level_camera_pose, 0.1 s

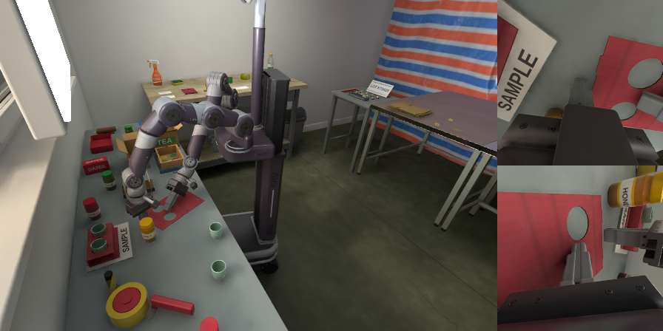R -341 761 847, -38 62 -68, -32 -78 -54, 0. L -409 763 760, 0 100 0, 60 0 80, 0. Base. Camera 775, 1 53 85, 100 -2 0
R415690462462562432468422446000 L398691440500600500560500580000 B500500500

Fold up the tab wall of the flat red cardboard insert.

R414692462462564433468423445000 L398692440500600500560500580000
